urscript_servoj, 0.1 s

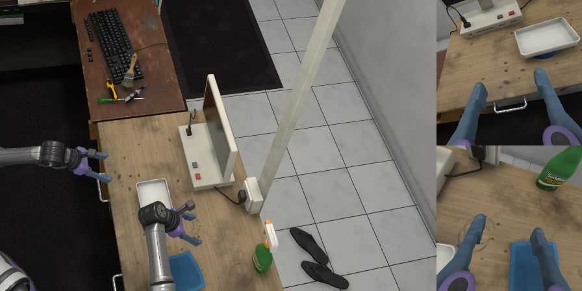R joints 78 63 -75 105 -136 92 84, 566 -449 109, 47 -48 -74, -71 -70 1, 78. L joints 62 12 -58 93 -137 67 22, 590 -69 114, 55 -55 -63, -70 -71 0, 82. Torso joints 106. Camera -200 -753 1794, 54 20 -82, 51 -85 12
servoj([1.3663, 1.0933, -1.3125, 1.8325, -2.3776, 1.6127, 1.4612]) # right
rq_move(56) # right
servoj([1.0870, 0.2013, -1.0052, 1.6220, -2.3938, 1.1721, 0.3852]) # left
rq_move(47) # left
set_torso([0.106])

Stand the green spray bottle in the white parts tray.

servoj([1.3448, 1.1861, -1.3047, 1.8116, -2.4375, 1.5040, 1.4022]) # right
rq_move(23) # right
servoj([1.0546, 0.3304, -0.9668, 1.7787, -2.3404, 1.2091, 0.3828]) # left
rq_move(15) # left
